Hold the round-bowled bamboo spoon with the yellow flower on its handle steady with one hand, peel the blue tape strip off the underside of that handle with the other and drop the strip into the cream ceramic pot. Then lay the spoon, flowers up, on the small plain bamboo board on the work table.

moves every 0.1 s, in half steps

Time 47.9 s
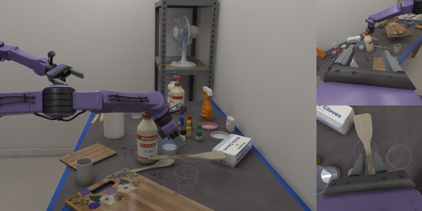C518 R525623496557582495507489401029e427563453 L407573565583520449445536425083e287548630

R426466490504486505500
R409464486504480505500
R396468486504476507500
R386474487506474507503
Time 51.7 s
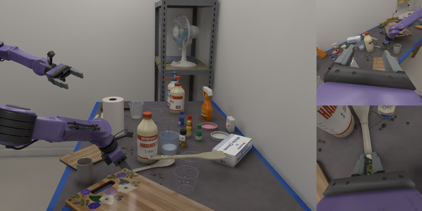C518 R472646495544586524547500412021e412567413 L407573565583520449445536425083e287548630

R502508499
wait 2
R500498500
R500488500500502500500
R501472504500506500500
R500460508500512500500
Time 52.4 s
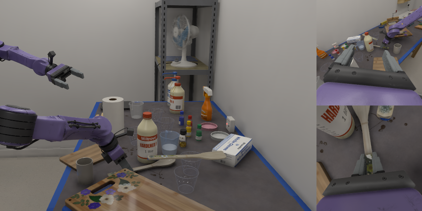C518 R472645495545587523546500411021e412567413 L407574565583520449445536425083e287548630

R498460509500512500500
R498468509500512500500
R502480506
hold
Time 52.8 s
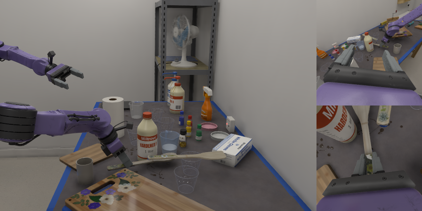C518 R472639497546587520539500408021e412565414 L407573565583520449445536425083e287548630

hold
hold
R500490500
R500476500
R500450500
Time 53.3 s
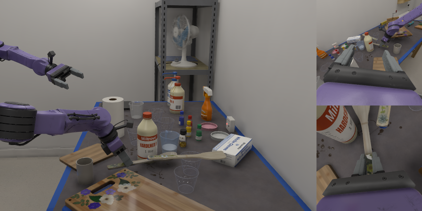C518 R472637497546587520539500408021e412565414 L407573565583520449445536425083e287548630

R500428500
R498406501
R498392501
R500382500
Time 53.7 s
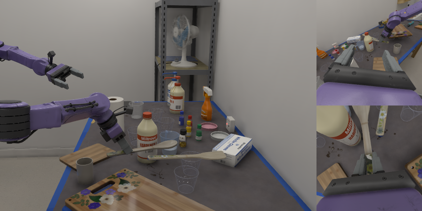C518 R472622497546586520539500408021e410562411 L407573565583520449445536425083e287548630

R500378500e495484497
R500378500
R499380502500498500500
R496382507498490499500
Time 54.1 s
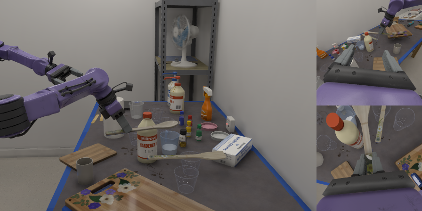C518 R472600497546587520539500408021e409559411 L407573565583520449445536425083e287548630

R492388515495482495500
R488406524492472494500
R484428532492464494500
R485450534492458494500
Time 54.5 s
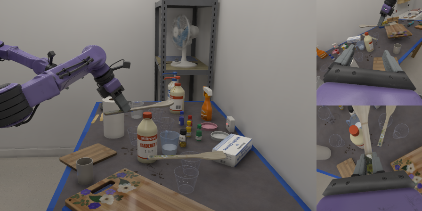C518 R470583500545586523553496415021e410553414 L407573565583520449445536425083e287548630

R483462534492456494500
R482472532491456492500
R481476535491456492500
R481480535491456492500 L504498499501502502500
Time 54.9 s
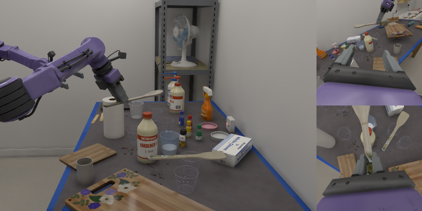C518 R467577506541586531573489433021e411551416 L407573565583520449445536425083e287548630

R481482535492456494500 L512496497503504503494
R481484535492456494500 L523494493505508505500
R480486533491458492500 L532492489508512506494
R480486533491458492500 L546488485509516510500
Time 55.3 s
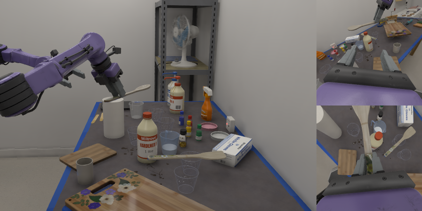C518 R464574512536586536587483453021e412548418 L410573564581523447442537427071e292554632

R480486533491456492500 L557482480512520513492
R480488533492456494500 L566480475515524515500
R480490533492456494500 L570478474515526515492
R482490532492456494500 L571478473515526516500
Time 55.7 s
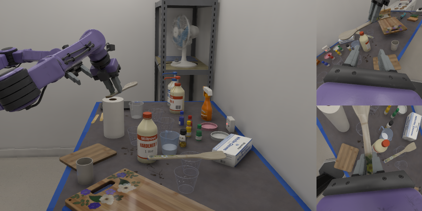C518 R460572518529587540595476482021e413546421 L422569560570536438429536440055e307556629

R480490533491456492500 L570478476515526516494
R480490531491456492500 L566478477516526514500
R478490531491458492500 L562478478515524515496
R478492531492458494500 L555482480513520511500
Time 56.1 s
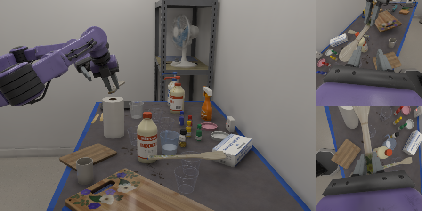C518 R456570524522588542595472510021e414543425 L434566556555548432416533456045e325553621

R480492531492458494500 L546484485511516509500
R482494526493464496500 L531490491508510506500
R487494518495474495500 L519492495504506505500
R493498510497486497500 L510496497
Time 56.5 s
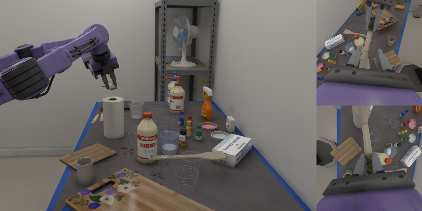C518 R453569529515589542590470532021e415541430 L441564554547554430412531465045e335550612

L504498499500502500497
L500500500500500500497
hold
hold
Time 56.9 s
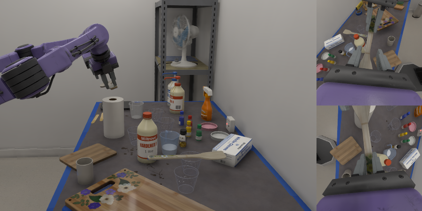C518 R453569529515589542589469534021e415541430 L441563554546554430411530465045e336550611

R498498501
L500498500500500500497
hold
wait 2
L503506495
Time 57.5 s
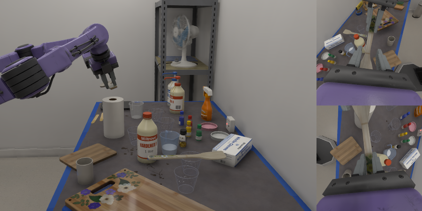C518 R453569529515589542589469534021e415541430 L441563554546554430411530465042e336550611

L507512490
L515522479499502498500
L521528471
L524532468
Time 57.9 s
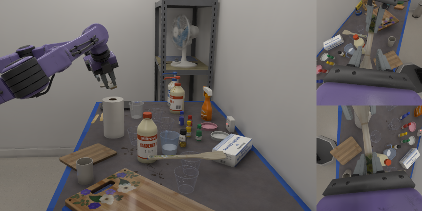C518 R453569529515589542589469534021e415541430 L443566551546554429411531466042e338552610

L524530466
L520526469
L517522472
L514518477
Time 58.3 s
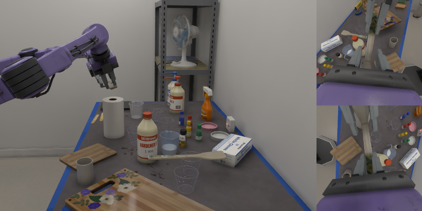C518 R453569529515589542589469534021e415541430 L447571545546554429411531466042e342554606

R500500500 L510512485
L507508490
hold
L501502498
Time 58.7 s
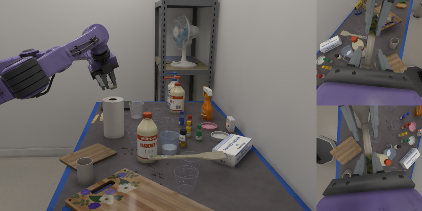C518 R453569529515589542589469534021e415541430 L449573543546554429411531466042e344555604

hold
L500500500500502500460
L500500500500502500460
L500500500498500501460
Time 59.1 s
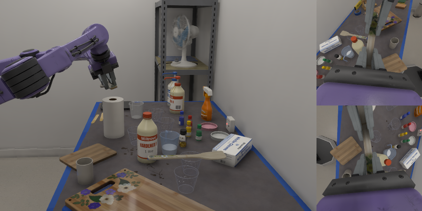C518 R453569529515589542589469534021e415541430 L449573543545554429411531467019e344555604

L500500500498500501481
hold
L498498501500500500500
hold
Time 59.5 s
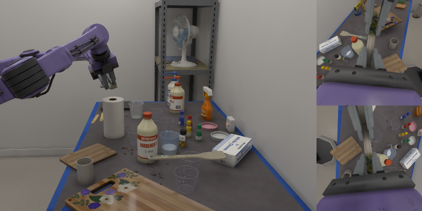C518 R453569529515589542589469534021e415541430 L449573543545554429411531467018e344556604

hold
hold
R500500500500500500522
L500500500
hold
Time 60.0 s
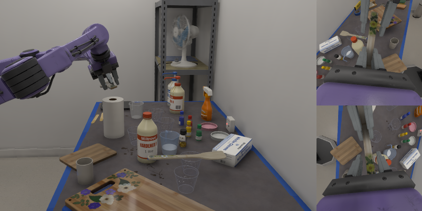C518 R453569529515589542589469534043e415541430 L449573543545554429411531467018e344556604

hold
hold
R499494498
R498488494
R495474489
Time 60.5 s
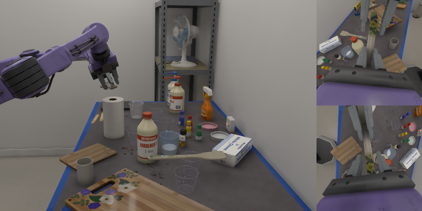C518 R453568529515589542589469534043e415541430 L449574543545554429411531467018e344556604

R493464481 L500498500499498502500
R493454475505498503500 L500498500488486518500
R494454471512496505500 L498498501477472538500
R498466471519494507500 L498500501461454561500
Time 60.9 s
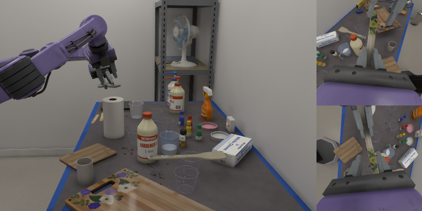C518 R452561525513588545589469534043e413540427 L449573543545553429411520459018e344555604

R502484477526492509500 L499500498452442578500e495478497
R508502483528490511500 L500500500446436586500
R509516489530490510500 L500500500445434591500
R510520491530490510500 L500500500445432591500
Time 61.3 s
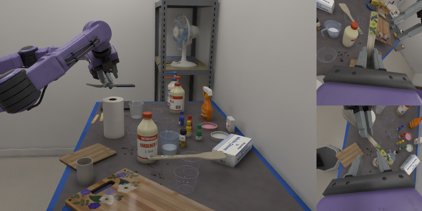C518 R453561521504579561589469534043e413547420 L449573543545553429443455431018e343552604

R510522491530490510500 L500500500445432591500
R510522491530490512500 L500498500445432591500
R510524493532490512500 L498500501445434591500
R510526497532490512500 L500500500443432591500
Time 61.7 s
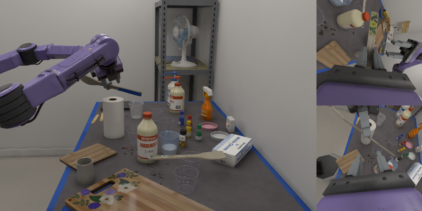C518 R455565520495566575589469534043e411555415 L449573543545554429508418443018e343549603

R509530504530490510500 L500498500443432591500
R505534517528490511500 L500498500443432591500e500498500
R502540530526492509500 L498498501445434591500
R497544549519494507500 L498500501444434589500e501502502
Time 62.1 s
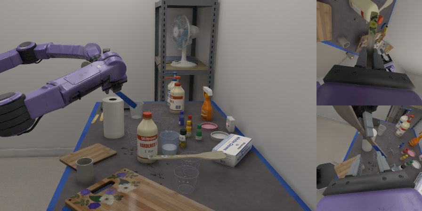C518 R456571523486552584589469534043e411559413 L449573543545554429568427489018e343547602

R494544558512496505500 L498500501446434588500
R492536559 L500500500453444576500e501508502
R491528548 L500498500465456558500
R493518535 L500500500478474533500
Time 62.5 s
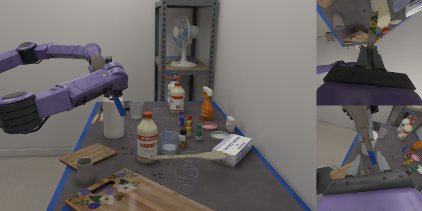C518 R454577532484549586589469534043e414560417 L449573543545554429588462527018e343547602

R494512523 L498500501490488515500
R497506511 L498500501
hold
hold
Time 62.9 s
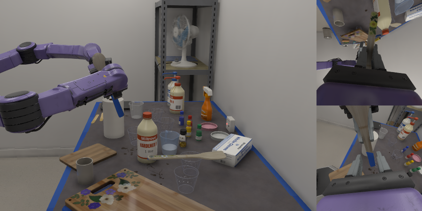C518 R454579535484549586589469534043e415560419 L449573543545553429589469534018e342547602

hold
R498502507500500500497
R498506515
R497512526500500500496
R497516532
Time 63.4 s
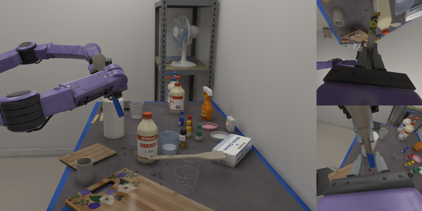C518 R453580537484549586589469534036e416559420 L449573543545553429589469534018e343547602

R497518532
R496516528
R495514526
R494514524
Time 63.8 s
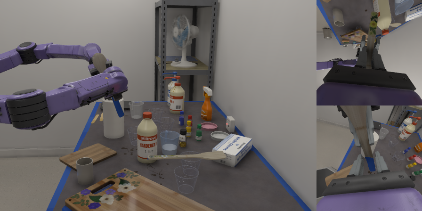C518 R453583542484549586589469534036e418559424 L449573543545553429589469534018e343547602

R496512522
R496508516
R499504511
hold
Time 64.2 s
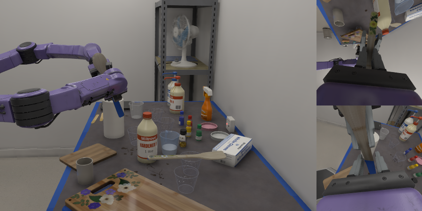C518 R452585546484549586589469534036e419559426 L449573543545553429589469534018e343547602

hold
R499500498500500500480
hold
hold
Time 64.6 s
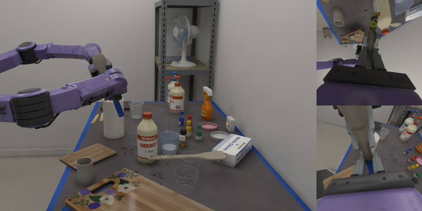C518 R452585546484549586589469534023e419559426 L449573543546553429589469534018e343547602

hold
hold
R500498500500500500492
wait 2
R499498498507498502500
R501498496514496506500
R504498491524492510500
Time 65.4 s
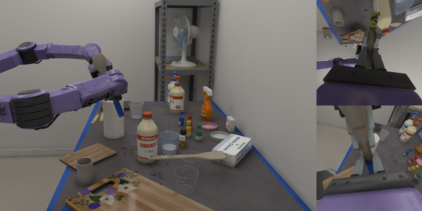C518 R452585546482545587589469534023e419561425 L449573543546553429589469534018e343547602

R506498484528490511500
R509500479530492510500
R508500477527492509490
R509502479523492508500
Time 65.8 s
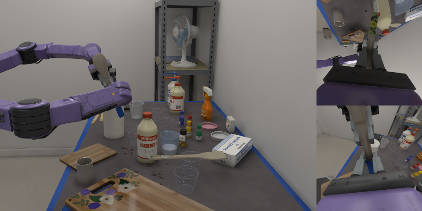C518 R453584543475528593589469534023e419566423 L449574543545554429589469533018e343547602

R510502478519494507500
R512506476514496506500
R511506474509498504500
R511508474
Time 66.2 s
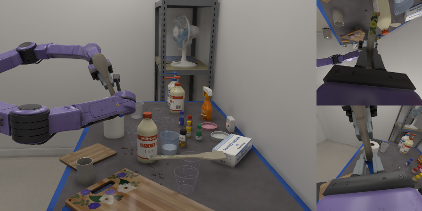C518 R455585539471518594589470533023e418569422 L449573543546553429589469534018e342547602

R511510474
R513510473
R513512473
R513512473
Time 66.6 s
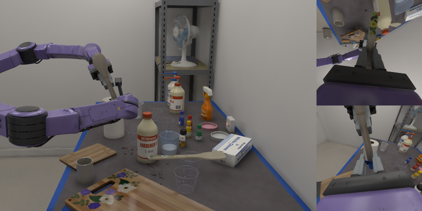C518 R457587534471518594589469533023e417570420 L449573543546553429589469534018e342547602

R513512473
R513510473
R513510471
R513510471
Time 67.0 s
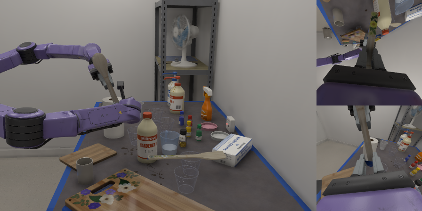C518 R460589529471518594589469533023e416570419 L449573543545553429589469534018e342547602

R513512473
R512510478
R510508483
hold
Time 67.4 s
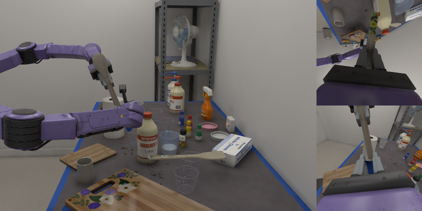C518 R462591525471518594589469533023e416571418 L449573543545554429589469534018e343547602

R501500496
hold
hold
R500500500
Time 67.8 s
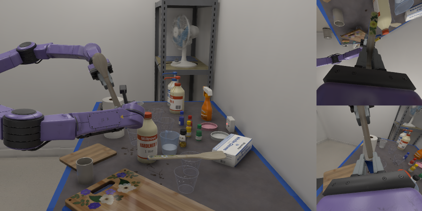C518 R462591524471518594589469533023e415571418 L449573543545553429589469534018e343547602

R500498500
R501492496
R503482489498500501500
R507470473493508504500
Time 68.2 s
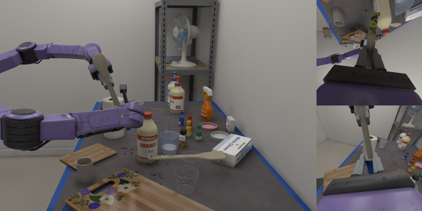C518 R463590524471518594589469533023e415571418 L449573543545553429589469534018e343547602

R510466462485514506500 L500500500503502497500
R511476457477522509500 L500500500512514482500
R509490460472526510500 L498498499524528462500
R509504464468530511500 L498498501538546437500
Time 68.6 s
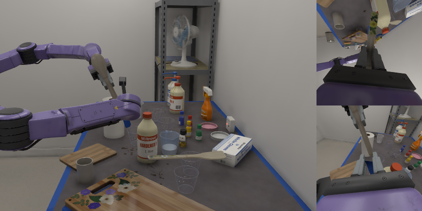C518 R465586517481528594594477526023e411568411 L449574543545554429588459525018e343548602

R505512467466530514500 L500498500546558422500
R501516468466530512500 L500500500553564414500
R497516468468530511500 L500500500556566411500
R490516465468532511500 L500500500557566409500
